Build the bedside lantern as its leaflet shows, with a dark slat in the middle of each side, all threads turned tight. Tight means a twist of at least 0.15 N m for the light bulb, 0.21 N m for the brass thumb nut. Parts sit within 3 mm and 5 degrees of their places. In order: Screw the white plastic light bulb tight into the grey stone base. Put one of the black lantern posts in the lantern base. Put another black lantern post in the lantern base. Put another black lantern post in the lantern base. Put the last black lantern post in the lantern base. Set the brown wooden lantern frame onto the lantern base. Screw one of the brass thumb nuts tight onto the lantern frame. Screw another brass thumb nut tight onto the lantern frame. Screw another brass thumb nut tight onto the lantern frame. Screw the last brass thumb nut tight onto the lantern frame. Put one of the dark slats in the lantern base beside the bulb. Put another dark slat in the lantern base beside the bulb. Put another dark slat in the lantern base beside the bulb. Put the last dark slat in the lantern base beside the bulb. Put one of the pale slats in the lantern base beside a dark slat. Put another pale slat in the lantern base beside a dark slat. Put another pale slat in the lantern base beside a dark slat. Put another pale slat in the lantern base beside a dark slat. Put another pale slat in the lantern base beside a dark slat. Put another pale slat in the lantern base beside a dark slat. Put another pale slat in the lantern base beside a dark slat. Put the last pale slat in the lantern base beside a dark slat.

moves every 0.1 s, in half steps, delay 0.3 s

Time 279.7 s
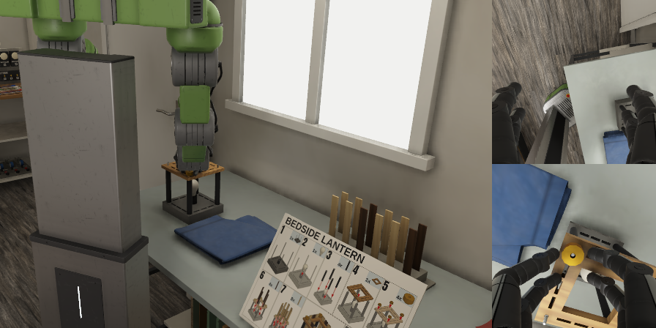C520 R453651664500600500409500541035t519475646i518525646m482525646r482475647e462612591 L353617699501600500587500549126t518574647i518426647m482426647r482574647e366582628

hold
hold
R502498499t500502500i500498500m500498500r500503500
Rt500505500i500496500m500495500r500505500
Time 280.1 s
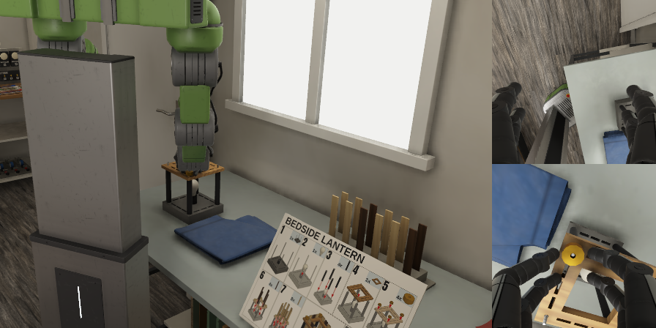C520 R453651664500600500409500541034t519475646i518525646m482525646r482475647e462612591 L353617699501600500587500549126t518574647i518426647m482426647r482574647e366582628

Rr500505500
Rt500505500i500496500m500496500r500505500
Rt500499500i500496500m500495500r500505500
Rt500499500i500496500r500505500
Ri500501500m500495500r500505500
Rm500495500r500505500
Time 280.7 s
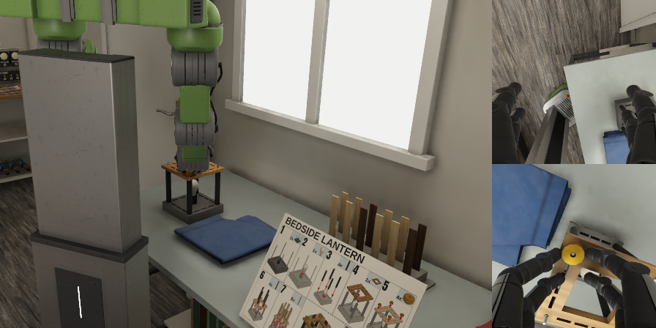C520 R453651664500600500409500541027t519479647i518521646m482520646r482480647e462612591 L353617699501600500587500549126t518574647i518426647m482426647r482574647e366582628

Rm500495500r500505500
Rm500495500r500505500
Rm500495500r500505500
Rm500495500r500505500
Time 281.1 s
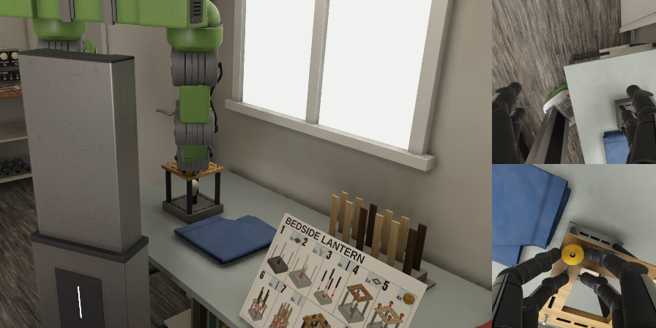C520 R453651664500600500409500541028t519478647i518521646m482515646r482486647e462612591 L353617699501600500587500549126t518574647i518426647m482426647r482574647e366582628

Rm500495500r500506500
Rm500495500
Rt500506498i500492498m500493497r500508496
Rt500518494i500477491m500478488r500522487
